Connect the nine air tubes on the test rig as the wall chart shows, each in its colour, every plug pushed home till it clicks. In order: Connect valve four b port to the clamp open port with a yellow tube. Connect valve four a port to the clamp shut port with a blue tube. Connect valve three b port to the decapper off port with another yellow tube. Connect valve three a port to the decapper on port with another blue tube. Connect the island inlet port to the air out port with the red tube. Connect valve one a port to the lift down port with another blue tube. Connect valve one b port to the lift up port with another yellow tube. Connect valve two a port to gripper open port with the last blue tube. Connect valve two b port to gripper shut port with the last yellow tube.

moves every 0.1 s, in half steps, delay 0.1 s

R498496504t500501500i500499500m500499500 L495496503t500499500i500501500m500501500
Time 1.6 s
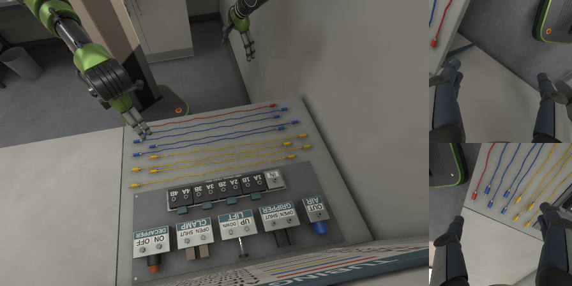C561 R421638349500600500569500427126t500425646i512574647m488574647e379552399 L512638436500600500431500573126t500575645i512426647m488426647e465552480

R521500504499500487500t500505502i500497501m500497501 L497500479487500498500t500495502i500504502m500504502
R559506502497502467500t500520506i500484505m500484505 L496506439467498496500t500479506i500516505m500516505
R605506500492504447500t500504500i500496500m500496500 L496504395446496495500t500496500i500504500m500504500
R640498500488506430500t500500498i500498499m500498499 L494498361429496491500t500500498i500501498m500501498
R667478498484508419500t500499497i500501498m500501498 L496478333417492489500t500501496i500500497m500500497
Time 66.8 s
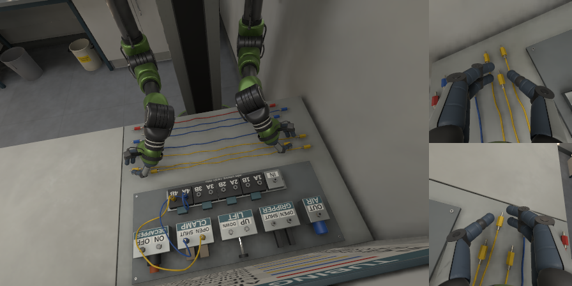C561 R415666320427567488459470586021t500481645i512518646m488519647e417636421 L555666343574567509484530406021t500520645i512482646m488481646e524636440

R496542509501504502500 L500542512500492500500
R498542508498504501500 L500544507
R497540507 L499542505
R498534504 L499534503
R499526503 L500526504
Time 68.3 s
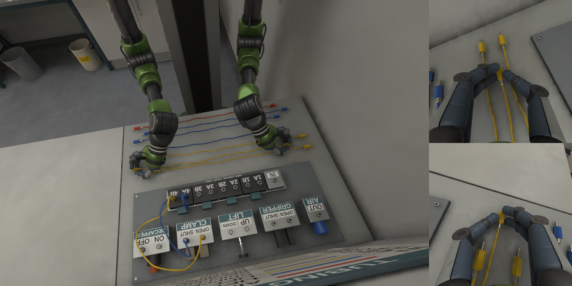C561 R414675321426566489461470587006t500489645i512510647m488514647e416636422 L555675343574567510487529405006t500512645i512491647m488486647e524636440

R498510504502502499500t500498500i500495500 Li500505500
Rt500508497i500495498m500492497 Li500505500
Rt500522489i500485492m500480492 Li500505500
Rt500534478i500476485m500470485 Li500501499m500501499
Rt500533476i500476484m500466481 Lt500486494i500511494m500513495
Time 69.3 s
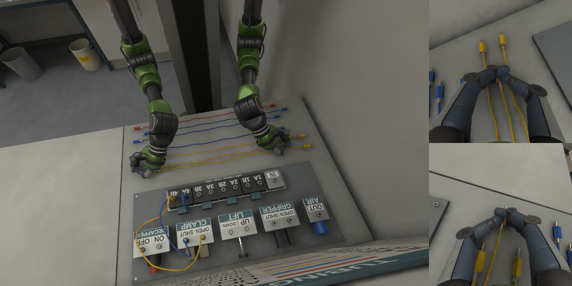C561 R414675321426566490461469587000t500498641i512498642m488515647e417636421 L555675344574567511487530406000t500504641i512506641m488487646e524636440

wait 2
L501506506
R500506504 L501504506
R499502505 L501502506
R499498505 L500496504
R499488505 L500490504
R500474504 L499478503498498501500
R504450502498502497500t500526481i500484489m500467482 L492462502497496502500t500477485i500514490m500527486
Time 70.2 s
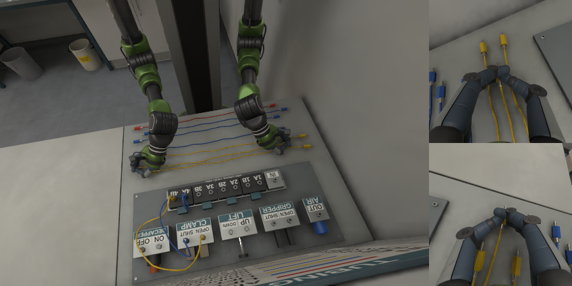C561 R414674321426566491461469587000t500498641i512497642m488515647e416636422 L555674344573567511487530406000t500504641i512506641m488487646e524636440

R507426503493508492500t500521486i500488493m500471486 L481446500493492504500t500482490i500510494m500523490
R513402502485518483500t500517490i500492495m500476489 L462430495483484510500t500487493i500506496m500518492
R516384504478528471500t500511494i500496498m500480492 L443418490473474516500t500491496i500503498m500515494
R522372506468540458500t500510495i500496498m500482493 L416408485460464526500i500504498
R522368506461550446500 L391406481449454535500
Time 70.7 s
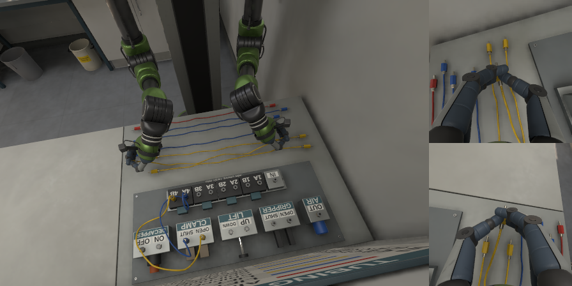C561 R417655321435575492470484594000t500497642i512500643m488514647e418636419 L547661343566574511497517401000t500505641i512504643m488487646e524636437

R525372499455558436500t500515492i500492496m500479491 L368408474438446544500i500506497
R525384487450564428500t500518489i500489494m500476489 L354416466431442553500t500486493i500509495m500518492
R527406463446566421500t500522486i500486492m500473487 L349434453424440560500t500483490i500512493m500521490
R529432439443566415500t500517490i500490494m500477489 L349452441421442566500t500480487i500514491m500524488
R526458410442564414500t500513493i500494497m500480492 L356472430418444570500t500480488
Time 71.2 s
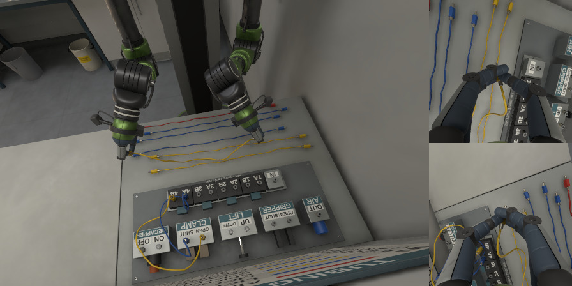C561 R423635318469594484509520598000t500497642i512499643m488514647e419635413 L521647336538592493532480407000t500504641i512505642m488487646e521635430

R525480390442562414500t500516490i500491495m500477489 L368486423420448573500t500485492i500509495m500519492
R525492371443556415500t500520487i500488493m500474487 L378494417423454574500t500489494i500506496m500517493
R524498360446548421500t500523484i500485491m500471485 L387498412428460571500
R524500353454540430500t500526481i500483489m500468483 L395500409436466564500
R523500351460532440500t500528478i500481487m500466480 L402502410447472555500t500485491i500510494m500520491
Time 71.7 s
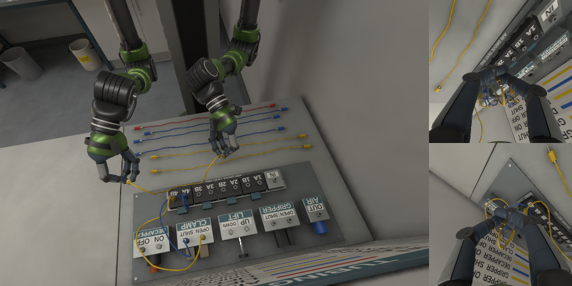C561 R429632290513585449565532569000t500497642i512498642m488514647e419634404 L492644317499585447576466445000t500505641i512504643m488487646e517635427

R521502355469522456500 L414504414460482542500t500481489i500513492m500523489
R518502363478516471500 L427506420472488531500t500478486i500515490m500526487
R516506379488508484500t500528479m500466481 L443512432t500475483i500517488m500528485
R514510399 L460518445t500473480i500519487m500531483
R510522427 L476524461t500477484i500515490m500527486
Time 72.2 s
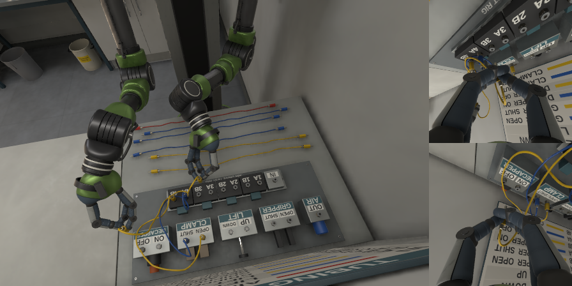C561 R432632263524572435578526557000t500498642i512497642m488514647e421629388 L478646300489572432587474458000t500504641i512506642m488487646e511632418

R506536455 L490526476t500481489i500511493m500523489
R503546477 L498522489t500486493i500507496m500519492
R502554492t500524483i500486491m500469484 L502518496t500490496i500504498m500515494
R502554499t500520488i500490494m500473487 Lt500490495
R501554502t500515492i500494497m500478490 L501506502i500506497m500515494
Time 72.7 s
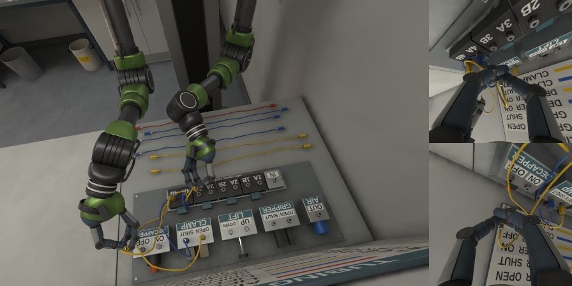C561 R433641256524572435578526557000t500497642i512497642m488514647e421628386 L476650297488572431587474458000t500505642i512504643m488488646e510631416

R502544503t500511494i500497498m500481492
R502534503
Lm500516493
hold
R501500502
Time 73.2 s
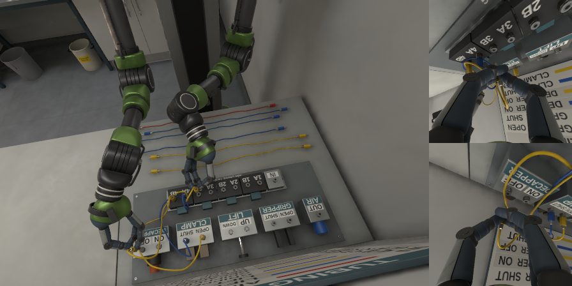C561 R433648257524572435578526557000t500497642i512500643m488514647e421629387 L476651297488572431587474458000t500505642i512504643m488488647e510631416

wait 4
L502498503
R502498503
hold
hold
R508506505497498499500
R512516509496498500500
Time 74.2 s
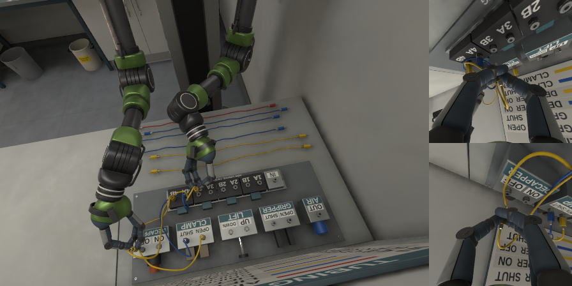C561 R433648257524572435578526557000t500497642i512500643m488514647e421629387 L476651297488572431587474458000t500505642i512504643m488488647e510631417

R513526511
R511530510
R507528508
R503524505
R496514498
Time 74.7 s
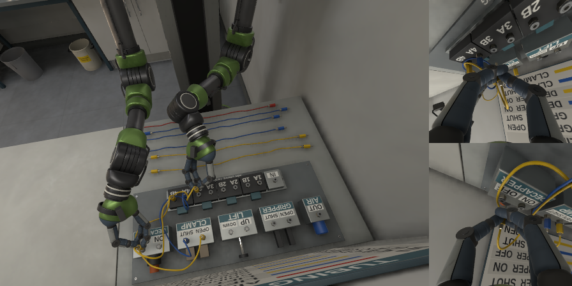C561 R435654258524571434577527557000t500497642i512500643m488514647e421630390 L476651297488572431587474458000t500505642i512504643m488488647e510631417

R488506491
R482500485
R481500483
R484500489
R489500493
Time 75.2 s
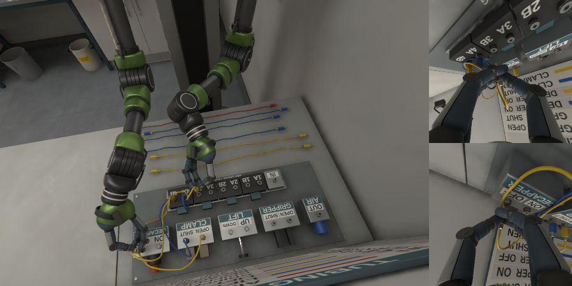C561 R432655255524571434577527557000t500497642i512500643m488514647e421629388 L476651297488572431587474458000t500505642i512504643m488488647e510631417

hold
R500498500 L502502503
R505494504 L504512502497502499500
R510490508 L504524502496504498500
R513490513 L504530502496504498500
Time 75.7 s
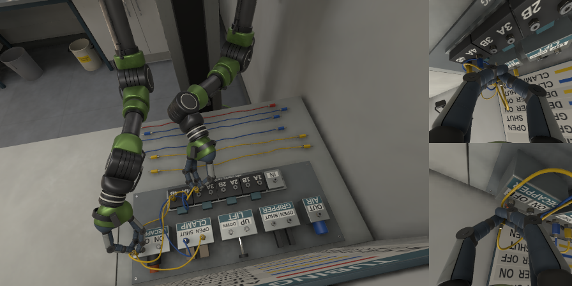C561 R432655255524571434577527557000t500497642i512500643m488514647e421629387 L476653297488571431586473457000t500505642i512504643m488488647e510632417

R513494513 L502528503496504498500
R511500510 L502524503
R506502506 L502520503
R503506505 L501518502
R502510503 L501516502
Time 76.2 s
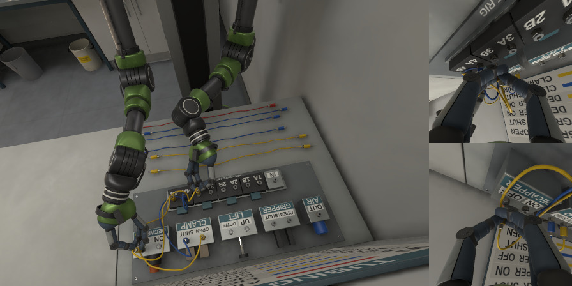C561 R433655256524571434577527557000t500497642i512500643m488514647e421629388 L477658297488570430585471456000t500505642i512504643m488488647e511632419

R501512502 L501516502
R501514502t500512494 L499514503
R501514502 L501514502
R501514502t500516491i500491495m500478490 L501512502t500485492i500510494m500518492
Rt500519488i500489493m500476488 L501512502t500482489i500512492m500521490
